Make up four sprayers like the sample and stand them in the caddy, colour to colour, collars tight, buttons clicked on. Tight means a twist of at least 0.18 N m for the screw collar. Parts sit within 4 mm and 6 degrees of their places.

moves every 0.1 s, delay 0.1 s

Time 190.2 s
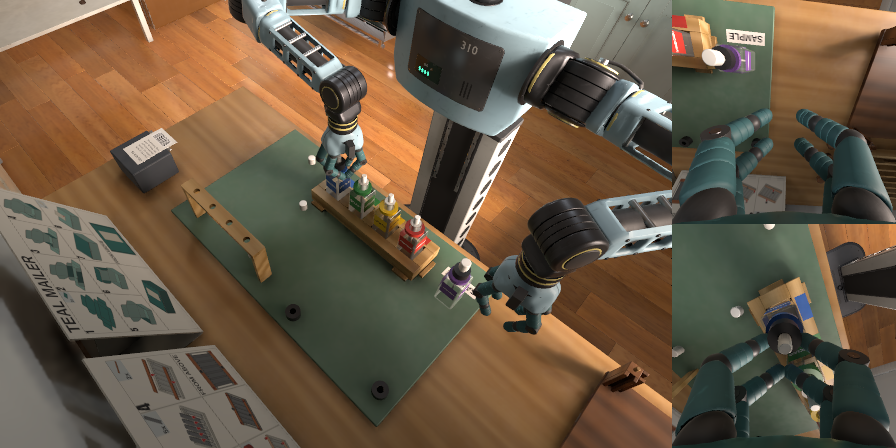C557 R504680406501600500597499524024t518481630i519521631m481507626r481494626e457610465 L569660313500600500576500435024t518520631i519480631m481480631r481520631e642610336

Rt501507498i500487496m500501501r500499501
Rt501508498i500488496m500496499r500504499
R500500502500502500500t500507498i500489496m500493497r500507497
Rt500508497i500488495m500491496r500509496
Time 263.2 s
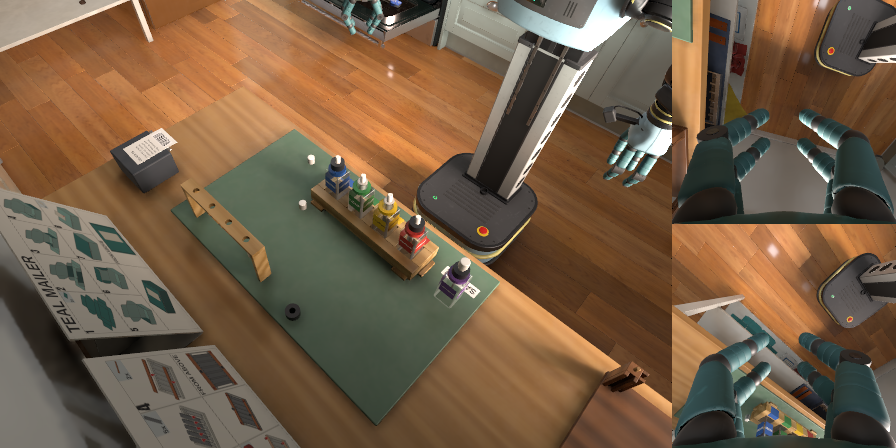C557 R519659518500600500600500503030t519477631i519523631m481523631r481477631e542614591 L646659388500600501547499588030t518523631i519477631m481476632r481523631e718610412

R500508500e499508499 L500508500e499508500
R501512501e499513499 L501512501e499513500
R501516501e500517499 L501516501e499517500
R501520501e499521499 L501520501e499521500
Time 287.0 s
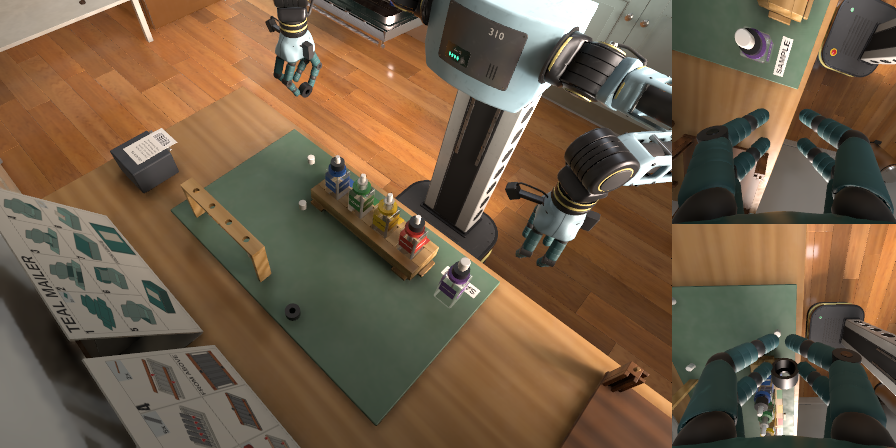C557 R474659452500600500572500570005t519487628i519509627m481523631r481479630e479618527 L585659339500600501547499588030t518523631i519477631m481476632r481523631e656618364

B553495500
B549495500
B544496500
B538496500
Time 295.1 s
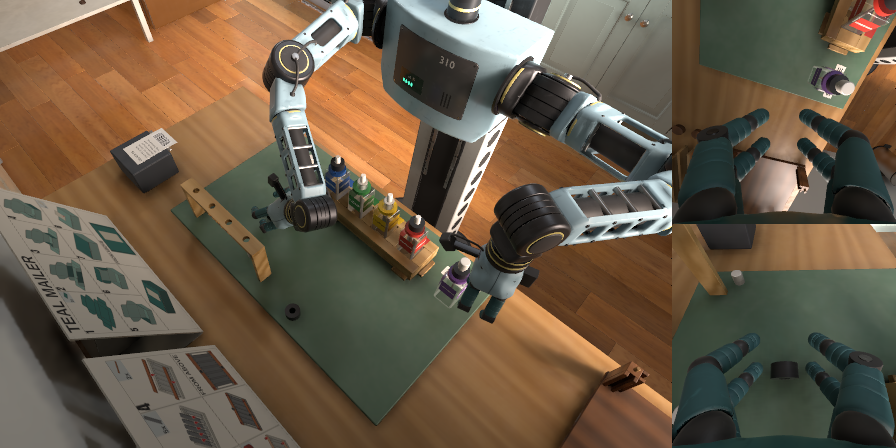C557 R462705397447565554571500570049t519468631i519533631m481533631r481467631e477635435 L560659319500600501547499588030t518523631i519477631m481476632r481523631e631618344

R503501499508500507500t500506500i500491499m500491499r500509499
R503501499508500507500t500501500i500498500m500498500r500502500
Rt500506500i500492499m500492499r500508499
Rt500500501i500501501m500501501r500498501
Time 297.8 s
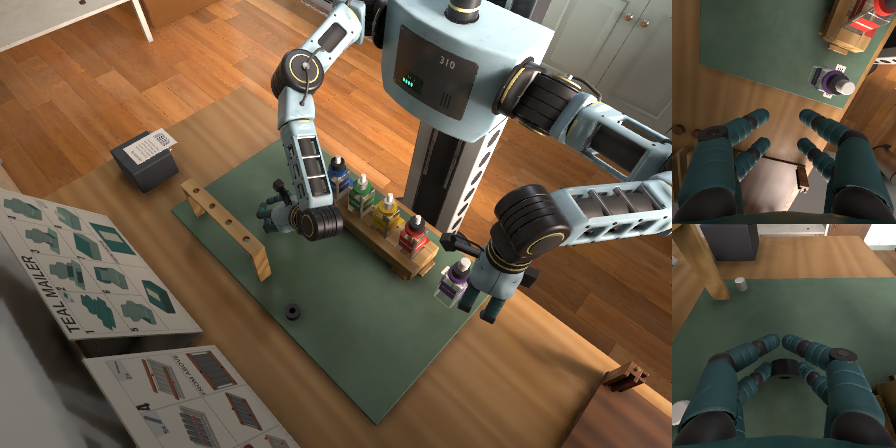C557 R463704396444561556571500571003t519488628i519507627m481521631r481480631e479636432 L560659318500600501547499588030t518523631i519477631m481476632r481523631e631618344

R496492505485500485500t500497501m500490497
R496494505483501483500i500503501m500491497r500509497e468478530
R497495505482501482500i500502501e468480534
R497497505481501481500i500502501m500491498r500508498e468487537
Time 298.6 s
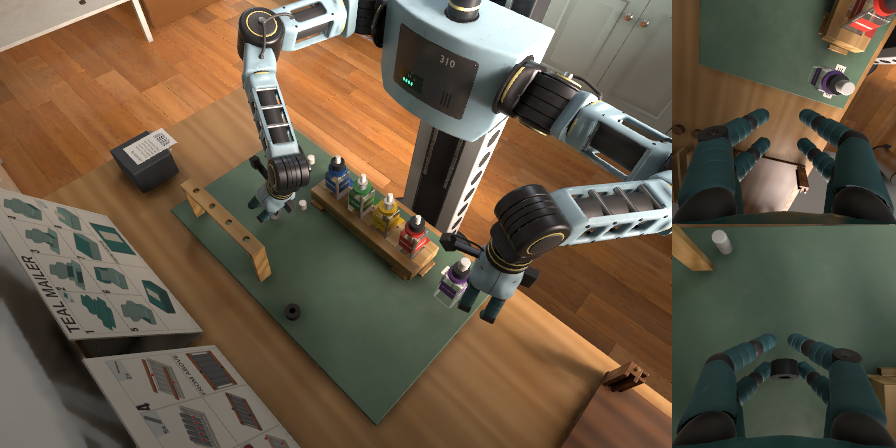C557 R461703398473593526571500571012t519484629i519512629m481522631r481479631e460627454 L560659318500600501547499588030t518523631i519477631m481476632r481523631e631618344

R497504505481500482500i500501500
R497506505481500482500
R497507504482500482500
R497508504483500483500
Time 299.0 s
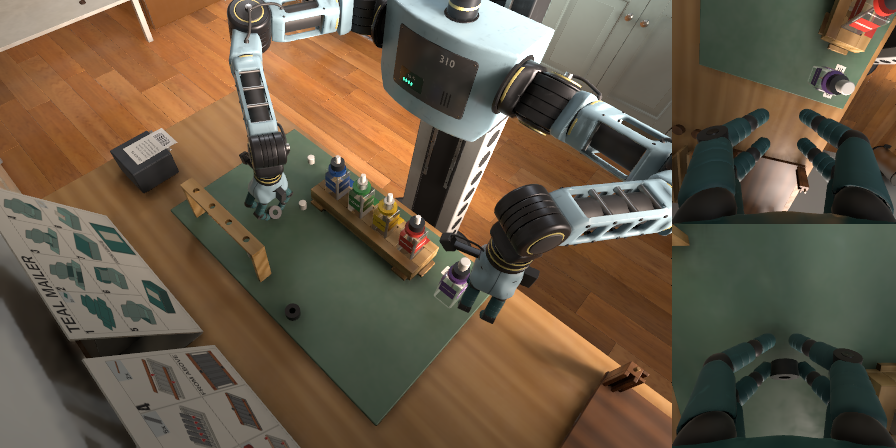C557 R461705398492599507571501571013t519484629i519513629m481522631r481479631e453629468 L560659318500600501547499588030t518523631i519477631m481476632r481523631e631618344

R498510503486500486500
R499508502490500490500
R499507502r500508498
hold
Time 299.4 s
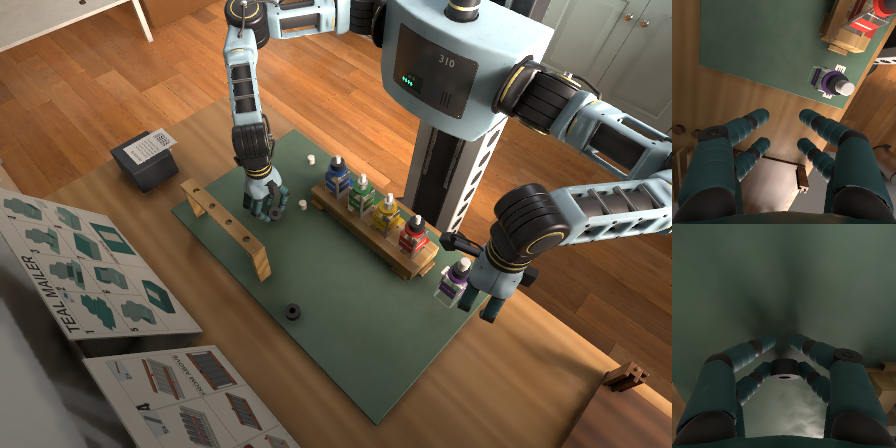C557 R460708399505600494571500571013t519484629i519513629m481522631r481479631e451633475 L560659319500600501547499588030t518523631i519477631m481476632r481523631e631618344

R500502501
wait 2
Rt500499500
Rt500496501i500505501m500496499r500503499
Rt500490502i500512502m500504500r500496500
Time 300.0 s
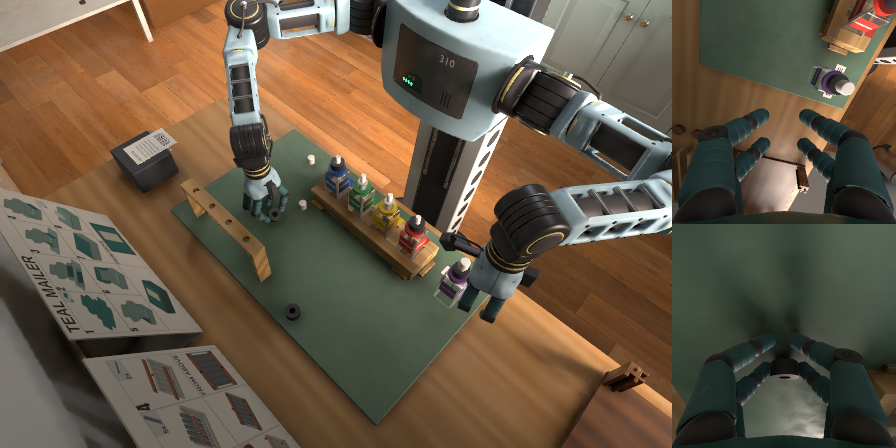C557 R460709399506600494571500571013t519483629i519513629m481522631r481479631e451633476 L560659319500600501547499588030t518523631i519477631m481476632r481523631e631618344

Rt500487502i500517502m500509500r500490500
Rt500489501i500515502m500509500r500490500
Ri500509501
Rr500497500
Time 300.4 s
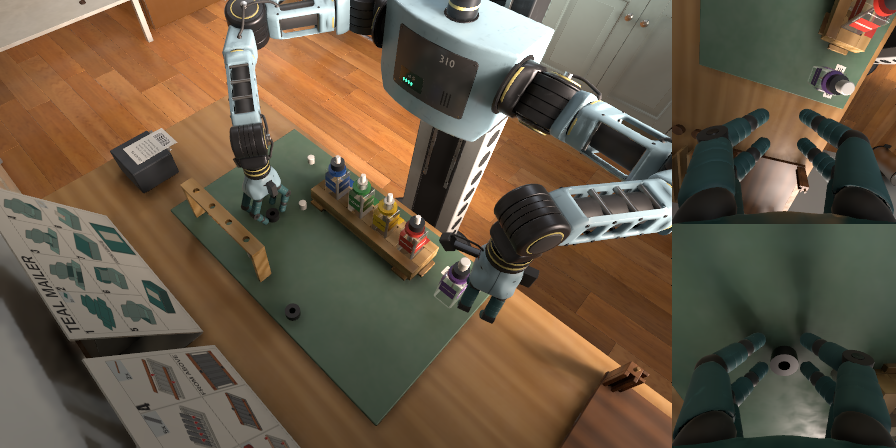C557 R460709399506600494571500571042t519470631i519528631m481529631r481471631e451633476 L560659319500600501547499588030t518523631i519477631m481476632r481523631e631618344

hold
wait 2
R504500498502501502500t500501500m500499500r500501500
R508500493504501504500
R513500488505501505500
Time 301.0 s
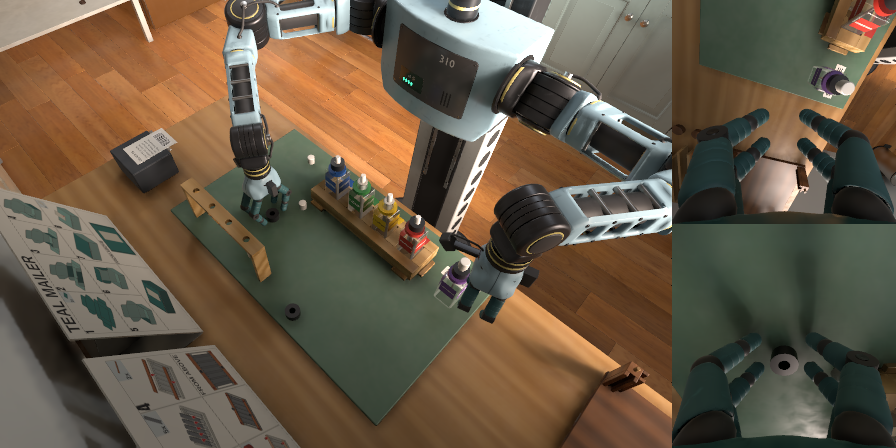C557 R461709398505600495571500570045t519469631i519530631m481531631r481469631e452633474 L560659319500600501547499588030t518523631i519477631m481476632r481523631e631618344

R515500486505501505500
R514501488
R510502492
R506502496
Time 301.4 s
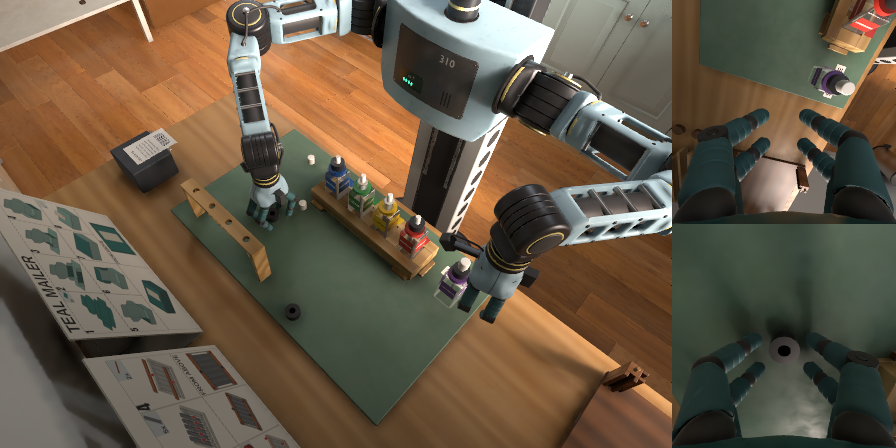C557 R465709394500600500572500570045t519470631i519530631m481530631r481470631e454633467 L560659318500600501547499588030t518523631i519477631m481476632r481523631e631618344

R503501499
hold
hold
Rt500512500i500488500m500488500r500512500
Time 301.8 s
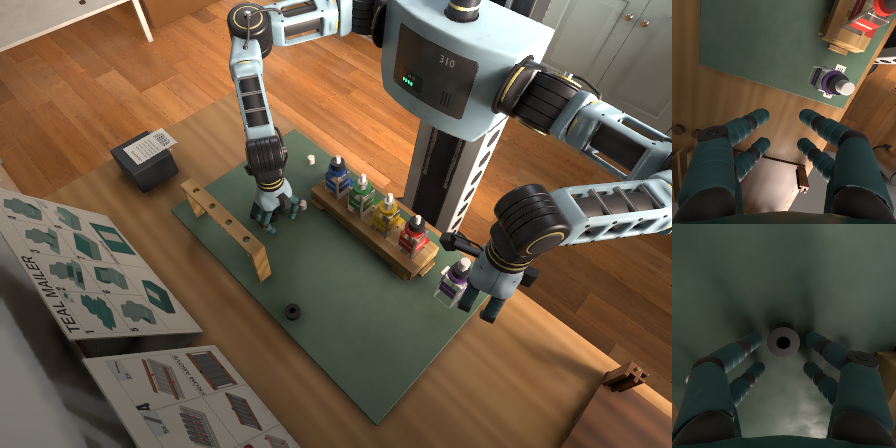C557 R466709393500600500572500570045t519470631i519530631m481530631r481470631e454633466 L560659319500600501547499588030t518523631i519477631m481476632r481523631e631618344

hold
Rt500506500i500494500m500494500r500505500
Rt500504498i500493498m500493498r500507498
Rt500508497i500487495m500489496r500511496
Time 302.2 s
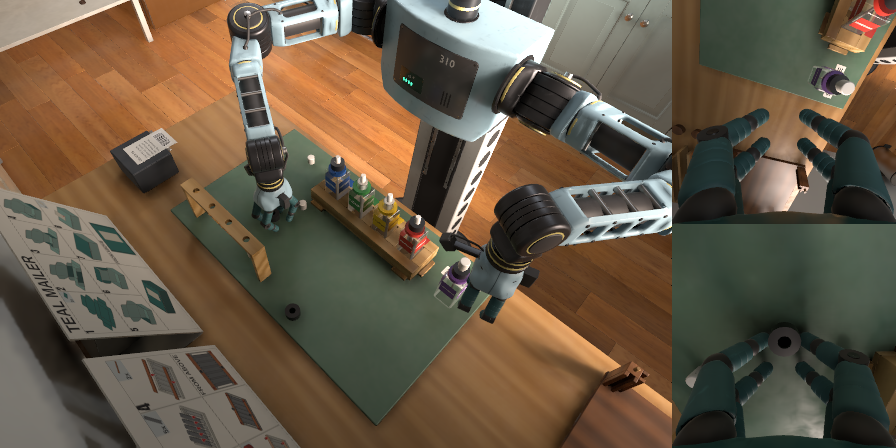C557 R466709393500600500572500570028t519478631i519523632m481521631r481479631e454633466 L560659318500600501547499588030t518523631i519477631m481476632r481523631e631618344

Rt500511496i500482493m500485494r500516494
Rm500488496
Rt500512496
Ri500483495
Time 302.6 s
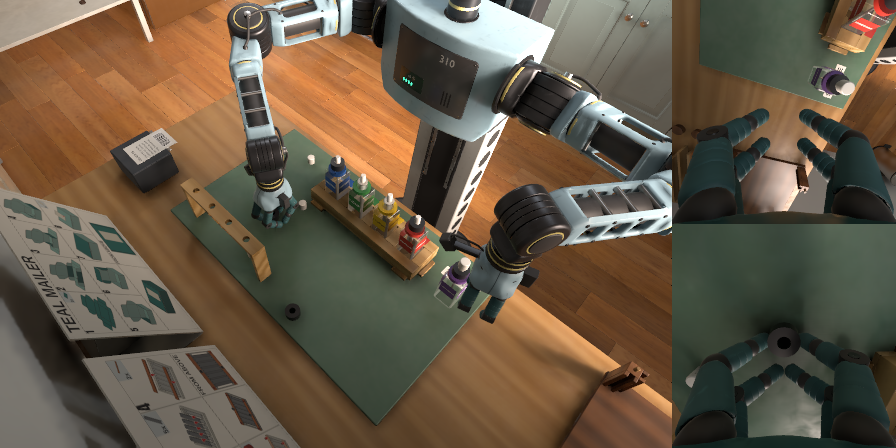C557 R466709393500600500572500570025t519480630i519521631m481507626r481493626e454633466 L560659318500600501547499588030t518523631i519477631m481476632r481523631e631618344

Rt500511497r500502500
hold
hold
R501490501500498500500
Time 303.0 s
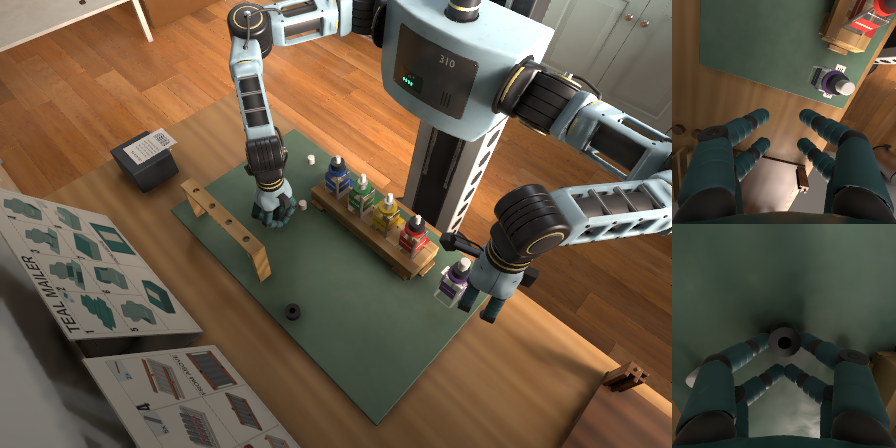C557 R466709393500600500572500570025t519480631i519521631m481507626r481493627e454633466 L560659318500600501547499588030t518523631i519477631m481476632r481523631e631618344

R502479502500495500500
R507463502500487500500
R514452503500477500500
R523447505500467500500e500475504
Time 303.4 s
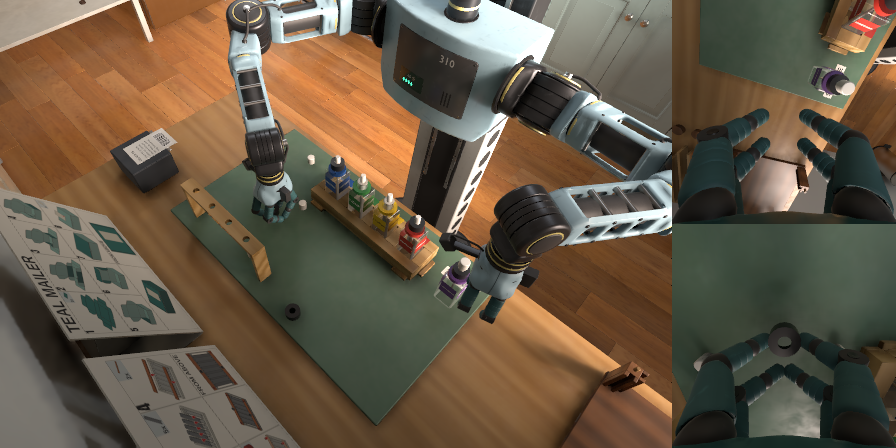C557 R467700393500600500564500577025t519480631i519521631m481507626r481493627e454629467 L560659318500600501547499588030t518523631i519477631m481476632r481523631e631618344

R531446506500459500500e502474500
R537450507500454500500
R541454507501451500500
R543459507501450500500
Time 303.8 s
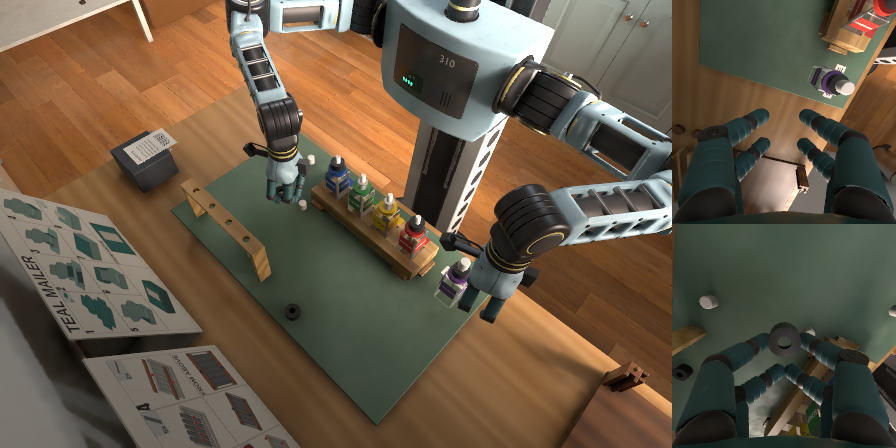C557 R478684395500600499522501597025t519480631i519521631m481507626r481493627e454621468 L560659319500600501547499588030t518523631i519477631m481476632r481523631e631618344

R545462508501449500500
R546465508501449500500
R548467509501449499500
R551469509500450499500
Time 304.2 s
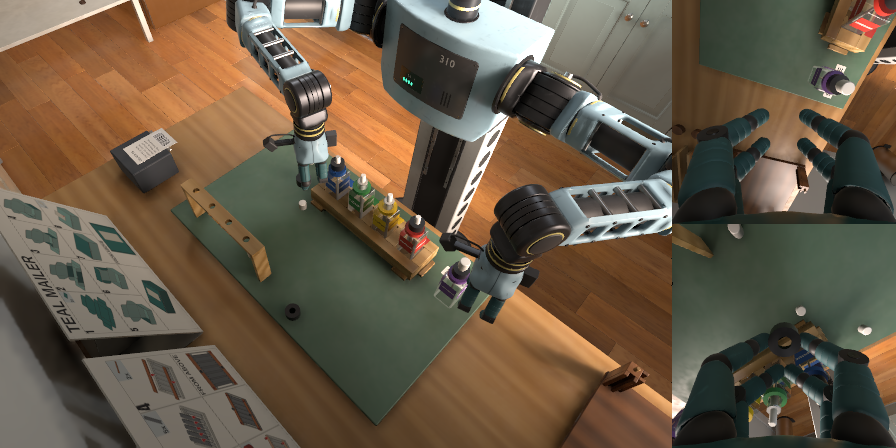C557 R490674397499600500474500597025t519480631i519521631m481507626r481493627e455618466 L560659318500600501547499588030t518523631i519477631m481476632r481523631e631618344

R554470509500451499500
R556473510500454500500
R556477510500459500500e516488475
R549487509501468499500e515491477
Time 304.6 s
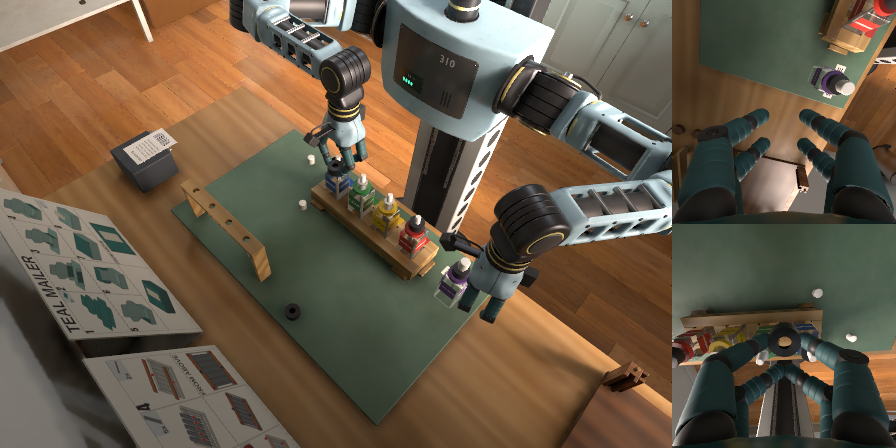C557 R509664400499600499426500567025t519480631i519521631m481507626r481493627e460613458 L560659318500600501547499588030t518523631i519477631m481476632r481523631e631618344

R538495507501478499500
R523500505501487499500
R511501503
hold
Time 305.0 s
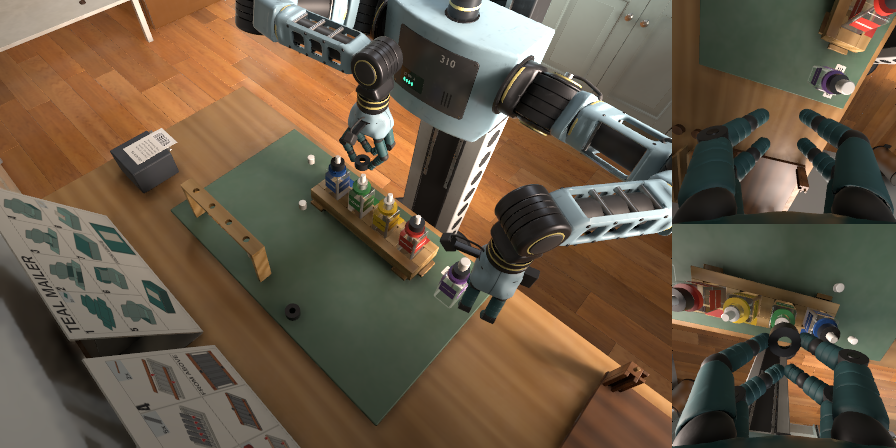C557 R519663401499600500414499551025t519480631i519521631m481507626r481493627e463612453 L560659318500600501547499588030t518523631i519477631m481476632r481523631e631618344

hold
hold
R501507502
R501514502
R501521502499500499500
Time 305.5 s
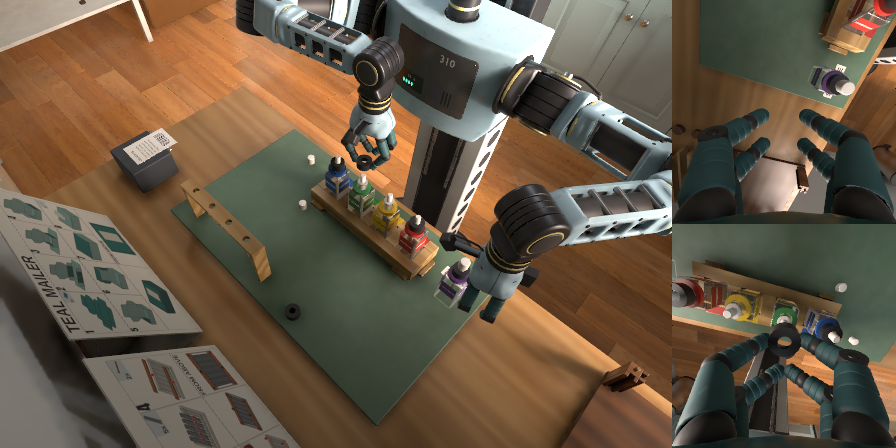C557 R519663401500600500414500550025t519480631i519521631m481507626r481493627e463612453 L560659318500600501547499588030t518523631i519477631m481476632r481523631e631618344

R501524502
R500524502
R500521502
R500517502
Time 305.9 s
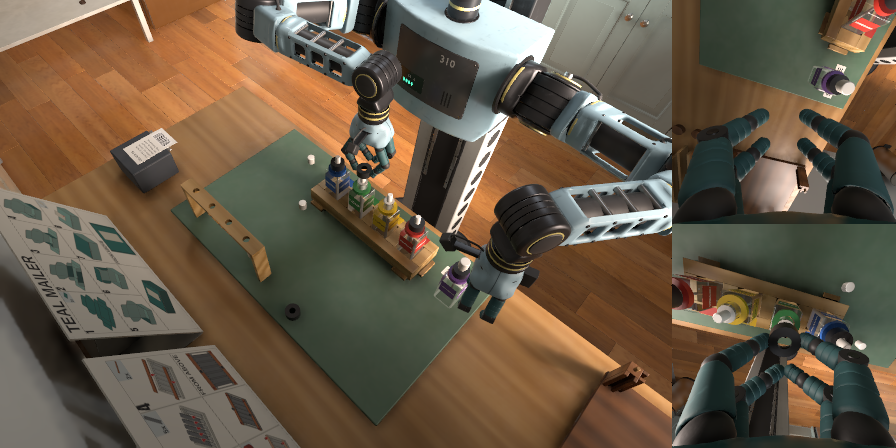C557 R519671401501600500414501550025t519480631i519521631m481507626r481493627e462616453 L560659318500600501547499588030t518523631i519477631m481476632r481523631e631618344

R500514502
R500512502
R500510502
R500508502t500510497i500482493
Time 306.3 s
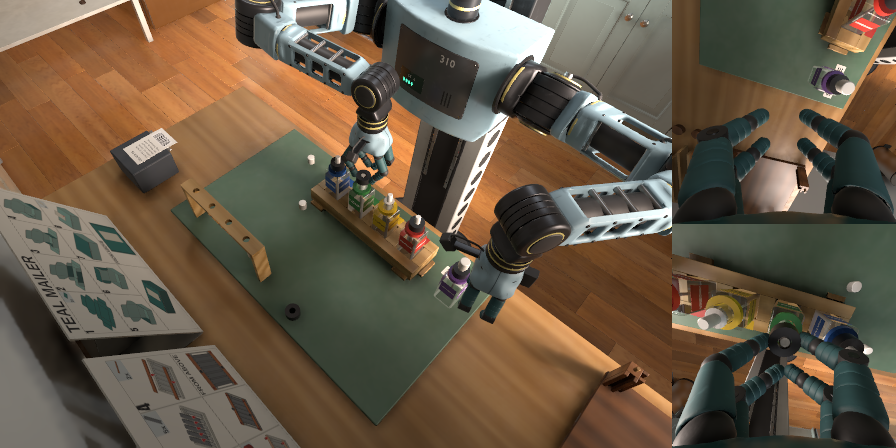C557 R519676401501600500414501550025t519480631i519521631m481507626r481493627e462618453 L560659318500600501547499588030t518523631i519477631m481476632r481523631e631618344

R500507501
hold
R500502501
hold
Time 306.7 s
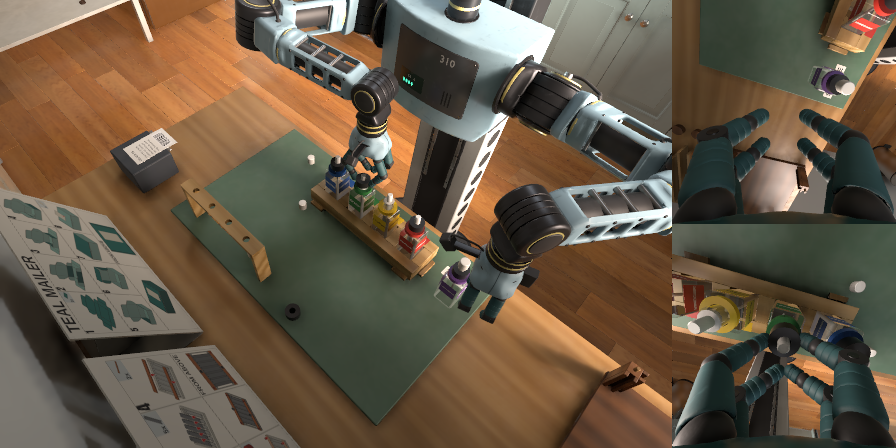C557 R519678401501600500414501550025t519480631i519521631m481507626r481493627e462619452 L560659318500600501547499588030t518523631i519477631m481476632r481523631e631618344

hold
R502500500500515500500i500484495m500499500r500501500
R504500498500531500500t500509497i500485495m500500501r500499500
R505501495500550500500i500486495m500501500
R506501493500563500500t500508498m500501500r500499500
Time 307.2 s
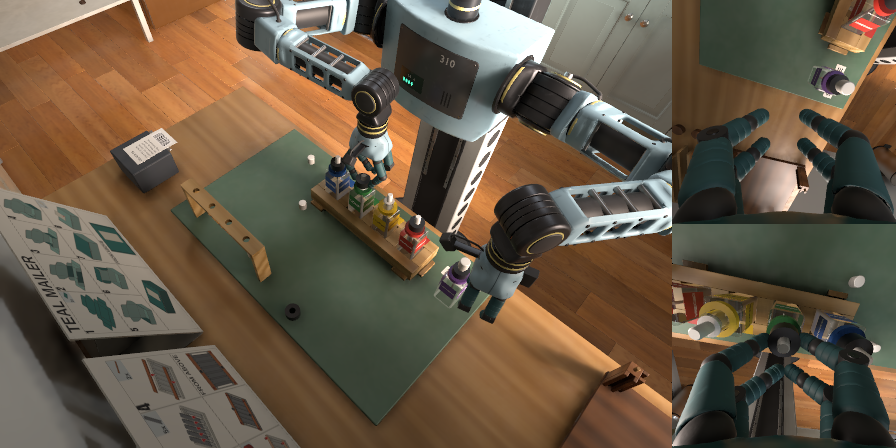C557 R520678401500600500424501565025t519480631i519521631m481508627r481493627e463618451 L560659319500600501547499588030t518523631i519477631m481476632r481523631e631618344

R505501491500571499500m500501500r500499500e508490492
R503500490500574499500
R500500490500575499500t500509498i500485495m500499500r500501500
R498500490500575499500t500510497
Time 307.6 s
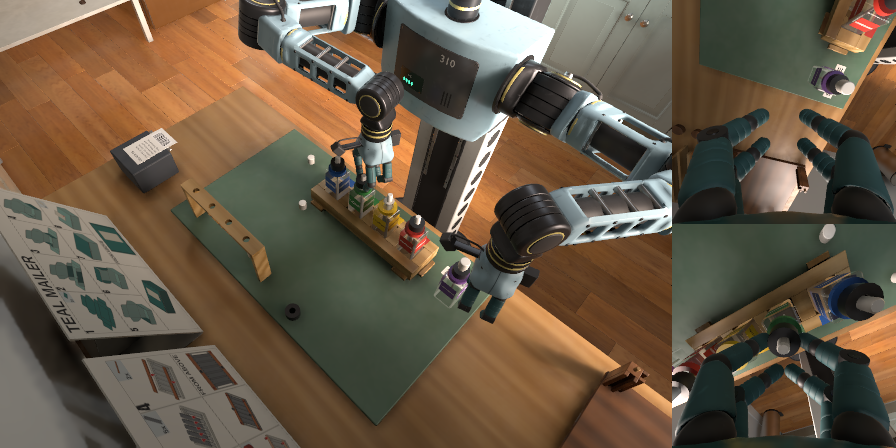C557 R521678398501600500490501599025t519479631i519521631m481508627r481492627e465615449 L560659319500600501547499588030t518523631i519477631m481476632r481523631e631618344

R496501490500576500500i500484495m500498499
R494501491500576499500t500509497i500485495m500499500
R492501493500576499500i500486496m500501500r500499500
R490501495500575499500t500508498
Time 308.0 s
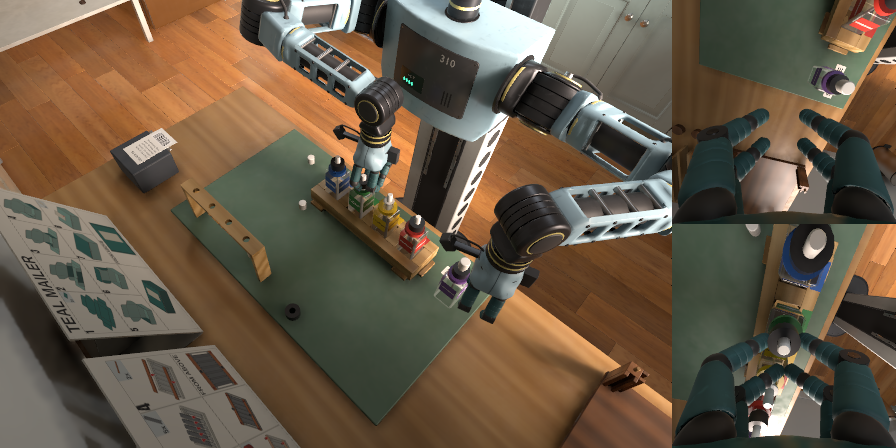C557 R520678394501600499566500575025t518480631i519521631m481508627r481493627e466612449 L560659318500600501547499588030t518523631i519477631m481476632r481523631e631618344

R489501497500575500500
R489500499500574500500t500509498m500499500r500501500e501488505
R489501501500568500500i500485495e501488506
R491500502500558499500t500510497i500484495
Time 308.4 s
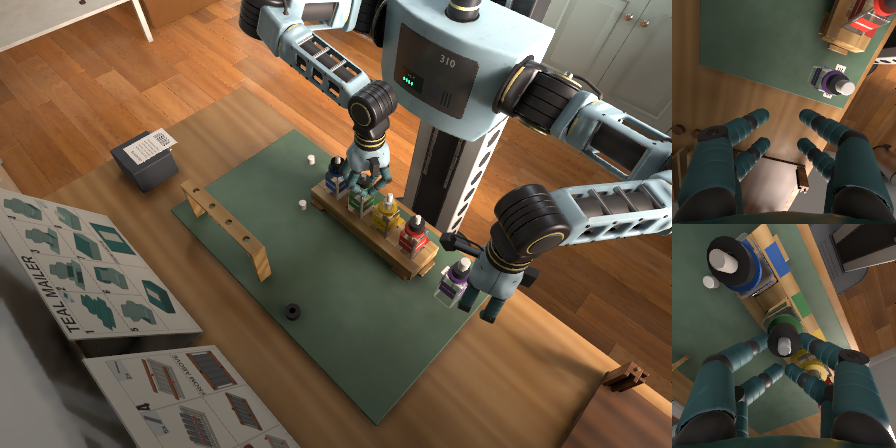C557 R517678393500600499600500503025t518479631i519521631m481508627r481492627e467609450 L560659318500600501547499588030t518523631i519477631m481476632r481523631e631618344

R494501503500539499500t500509497i500485495
Rt500508498i500486496m500501500r500499500
Ri500487496
hold
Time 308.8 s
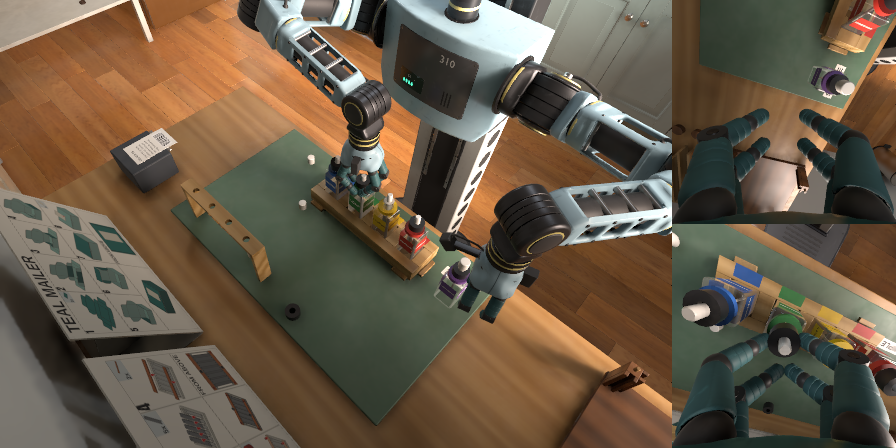C557 R515679393501600499592499462025t518479631i519521631m481508627r481492627e466607451 L560659319500600501547499588030t518523631i519477631m481476632r481523631e631618344

R500500501m500501500
hold
Rt500504499i500493498
Rt500500499i500499500
Rt500498500i500502500m500502500r500498500
Rt500496500i500504500m500504500r500496500
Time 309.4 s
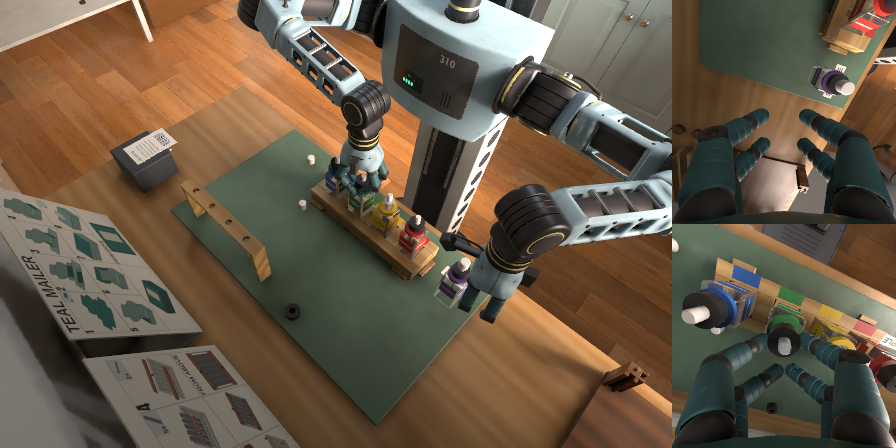C557 R515679393501600499592499461028t518478631i519522631m481509627r481491627e466607451 L560659318500600501547499588030t518523631i519477631m481476632r481523631e631618344

Rt500492500i500508500m500512502r500487502
Ri500508500m500514503r500485503
Rt500497500i500503500m500513503r500486503
Rm500509502r500491502
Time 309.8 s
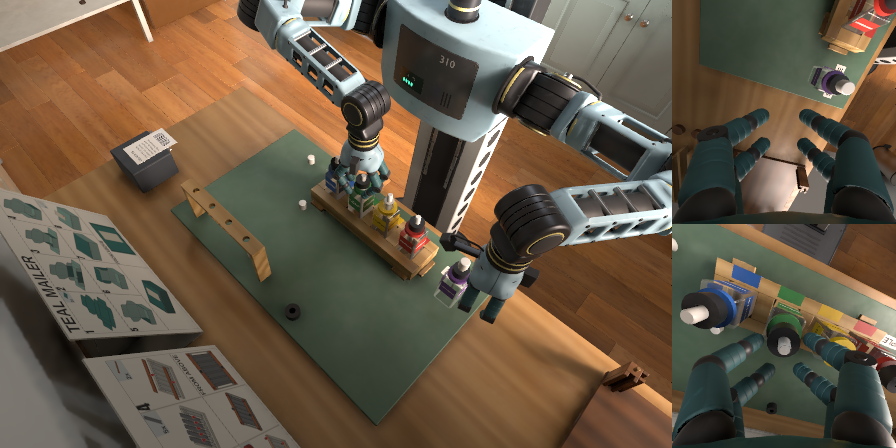C557 R515679393501600499592499461042t518471631i519529631m481522630r481478630e466607451 L560659318500600501547499588030t518523631i519477631m481476632r481523631e631618344

R501500502500493500500m500506501r500495501
R503500502500479501500r500497501
R506500503500461501500
R508500504500446501500
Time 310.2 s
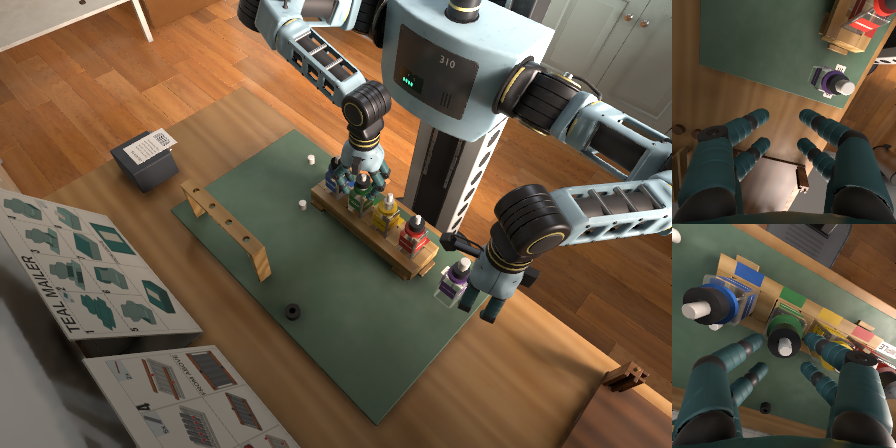C557 R515679393500600500598500478041t518472631i519528631m481527631r481473631e466608451 L560659318500600501547499588030t518523631i519477631m481476632r481523631e631618344

R509500505500435500500r500499500
R508500507500430500500
R506500508499428500500
R504499508499428500500
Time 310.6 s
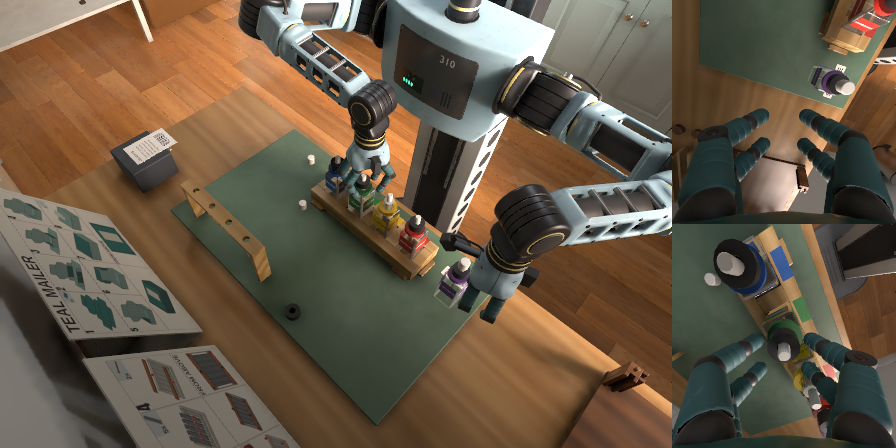C557 R518679395500600500587500549041t518472631i519528631m481528631r481472631e466612450 L560659318500600501547499588030t518523631i519477631m481476632r481523631e631618344

R502500509499428500500
R500500508500428501500
R498500507500428501500e496508502
R497500506500427501500e496506503
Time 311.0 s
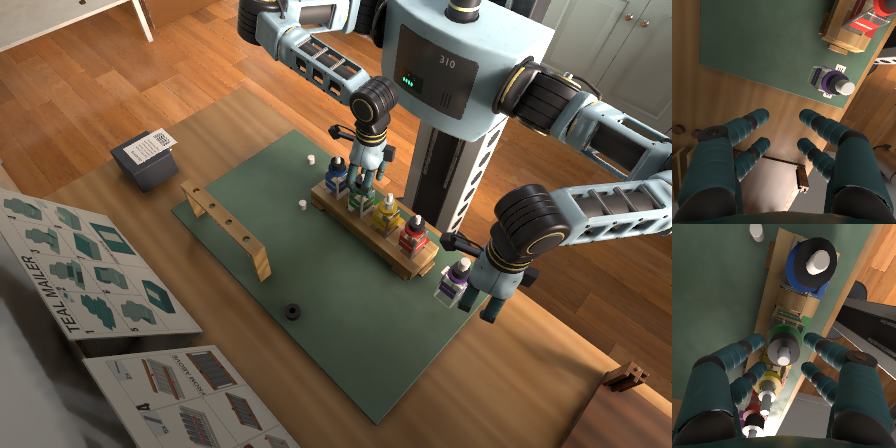C557 R518679397500600500527500596041t518472631i519528631m481528631r481472631e464615451 L560659318500600501547499588030t518523631i519477631m481476632r481523631e631618344

R497500504500427500500
R496500503499427500500
R496500502499428500500
R497500501499428500500
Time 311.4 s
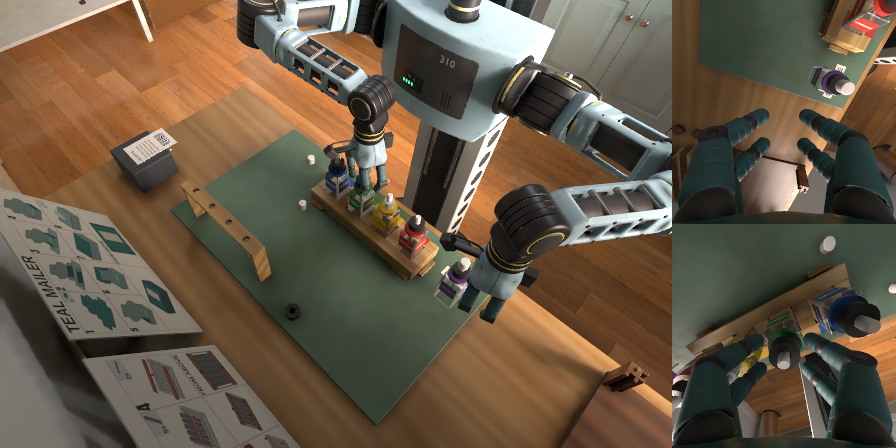C557 R517679398501600500450501587041t518472631i519528631m481528631r481472631e463617452 L560659318500600501547499588030t518523631i519477631m481476632r481523631e631618344

R498500501499427501500
R499499501500427501500
R500499501500427501500
R500499501500428500500
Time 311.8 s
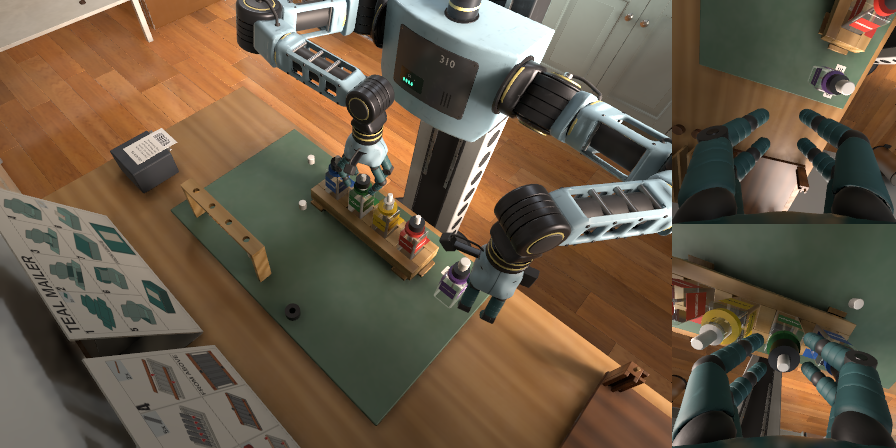C557 R517679397500600500403500525041t518472631i519528631m481528631r481472631e462620451 L560659318500600501547499588030t518523631i519477631m481476632r481523631e631618344

R500500501499428500500t500505500i500495500m500496500r500505500e499505500
R500500501499428500500
R500500502499427500500i500495500
R500500502500427501500t500501500i500498500
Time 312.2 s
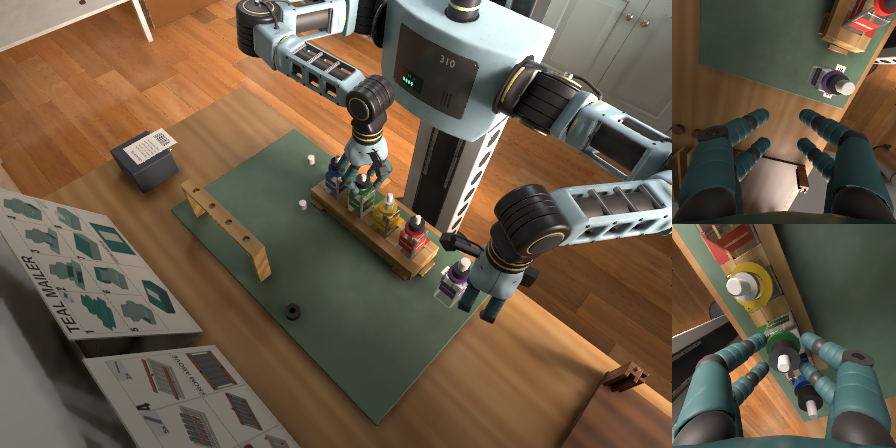C557 R517679397500600499414500448032t518476631i519524631m481524631r481476631e462622451 L560659318500600501547499588030t518523631i519477631m481476632r481523631e631618344

R500500502500427501500t500506499i500491498m500491498r500509498
R500500501500427501500t500502499i500496499m500497499r500504499
R500499501500427500500t500508498i500488497m500489497r500512497
R500499501500428500500t500498501i500503501m500502501r500497501
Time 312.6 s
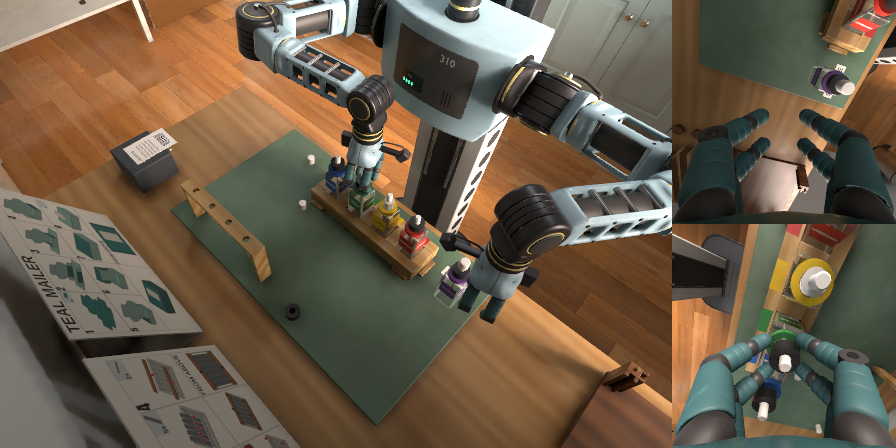C557 R517679397500600499477499403021t518480630i519518630m481519629r481482630e462624451 L560659318500600501547499588030t518523631i519477631m481476632r481523631e631618344

R500499501500432500500
R500500501500439500500
R500500501500453500500m500503501
hold
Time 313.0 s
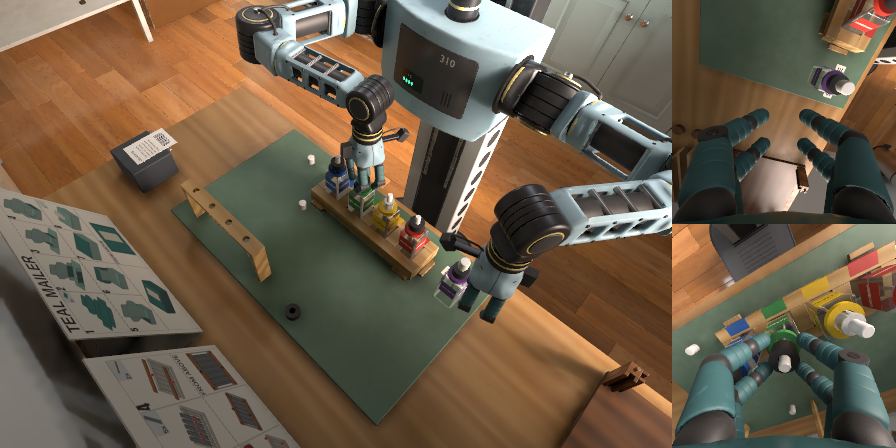C557 R517679397501600500539499408027t518478631i519521631m481521630r481479631e462625451 L560659318500600501547499588030t518523631i519477631m481476632r481523631e631618344

R500500502500487500500t500512500i500489500m500490500r500511500
Rt500504499i500495499m500495499r500505499
Rt500504500i500497500m500497500r500503500
Rt500505500i500495500m500496500r500505500
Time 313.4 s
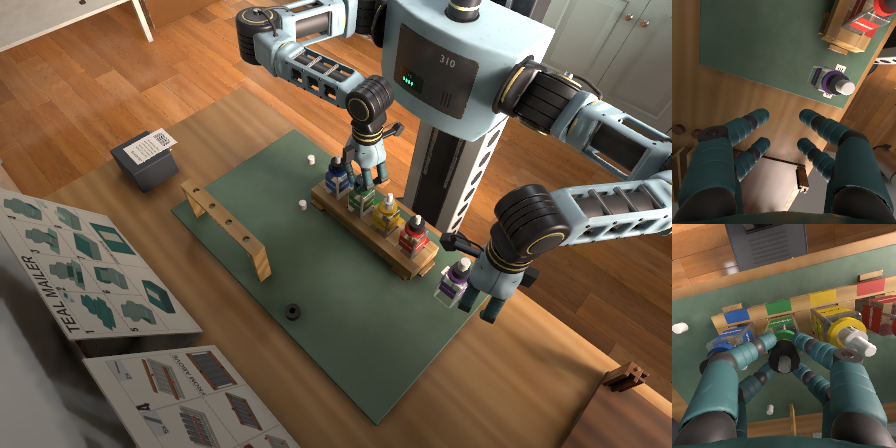C557 R517679397501600500554500416016t518484631i519516631m481516630r481484631e462626451 L560659318500600501547499588030t518523631i519477631m481476632r481523631e631618344

Rt500504501i500496501m500497501r500504501
Rt500505500i500496500r500504500
Rt500501499r500502499
Rt500507497i500490496m500491496r500510496
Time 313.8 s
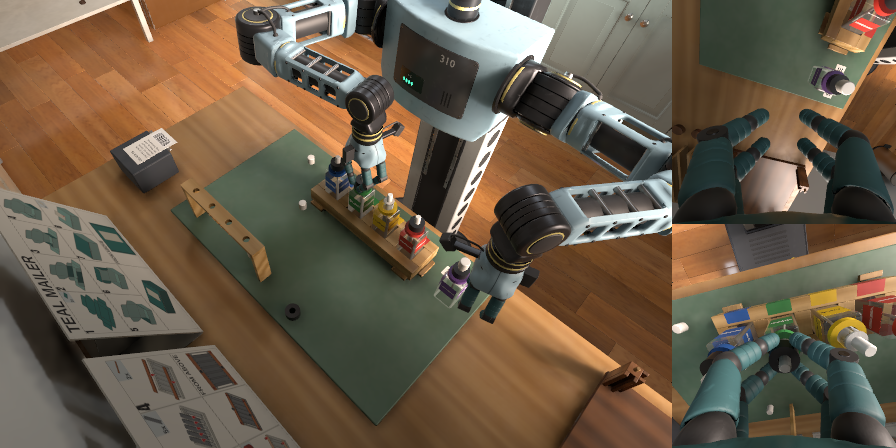C557 R517679397501600500554500416009t518488631i519513631m481514631r481486631e462626451 L560659318500600501547499588030t518523631i519477631m481476632r481523631e631618344

Rt500511495i500483492m500483492r500518492
Ri500483492m500483492r500518492
R500499501499508500500t500507497i500486494m500487494r500514494e500495501
R500499501499521500500i500487494
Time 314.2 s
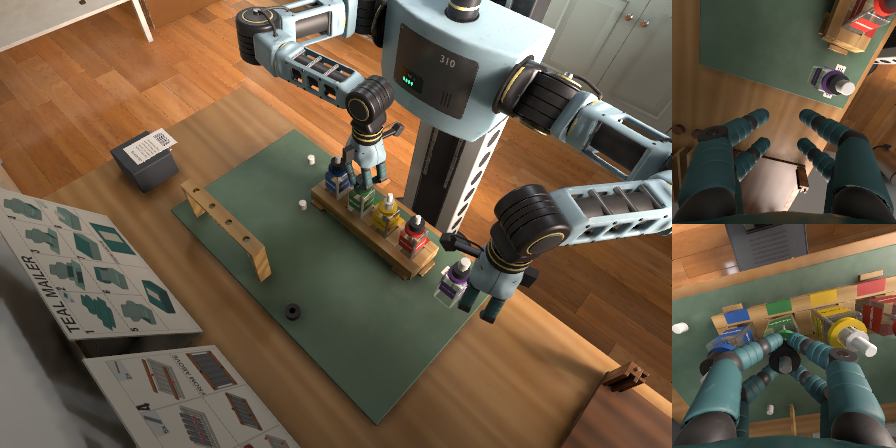C557 R517679397501600500553500415004t519491630i519511630m481512630r481488631e462626451 L560659318500600501547499588030t518523631i519477631m481476632r481523631e631618344

R500499501500539500500
R500499502500554500500t500507497i500486494m500486494r500514493
R500500501500564500500t500508496i500484492m500484492r500516492
R500500501500570500500t500509496i500482492m500482492r500518491
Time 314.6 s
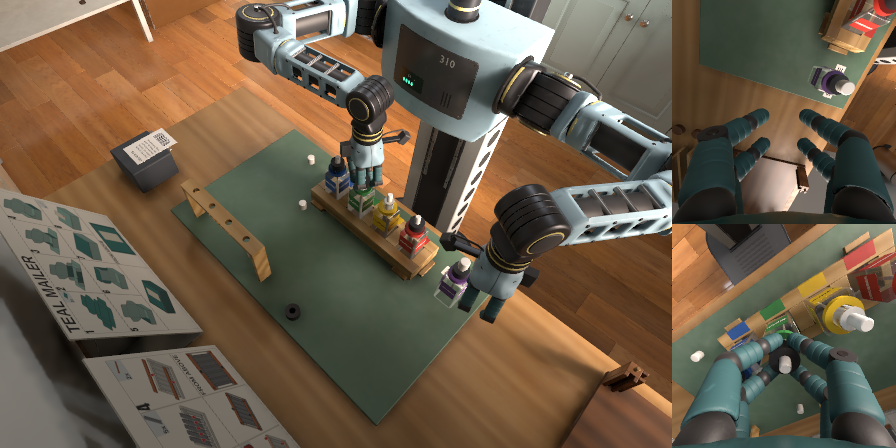C557 R517679397500600500506500400003t519491630i519511630m481512630r481489630e462624451 L560659318500600501547499588030t518523631i519477631m481476632r481523631e631618344

R500500501500572499500t500510496i500482491m500481491r500519491
R500499502500573499500t499510495i500481490m500481490r500520490
R500499502500573499500
R500500502500573500500i500482491
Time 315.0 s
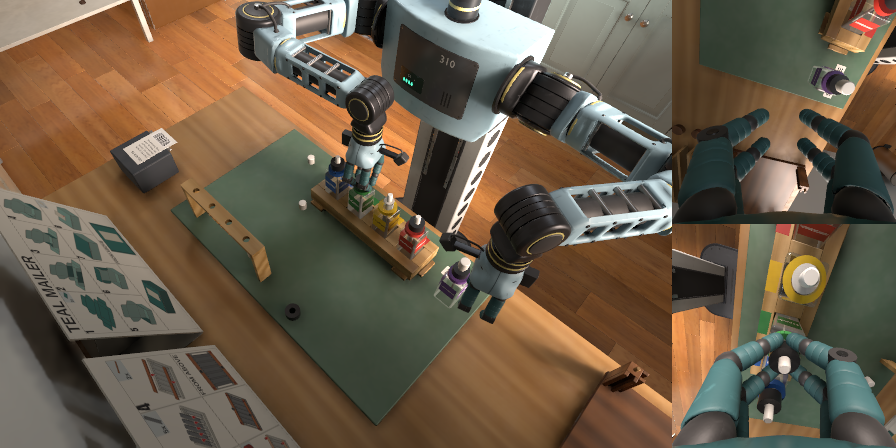C557 R517679397501600500433500425002t519492629i519510630m481511630r481489630e462623451 L560659318500600501547499588030t518523631i519477631m481476632r481523631e631618344

R500500501500572500500e501492500
R500500501500572500500
R500499501500573500500
R500499502500573500500
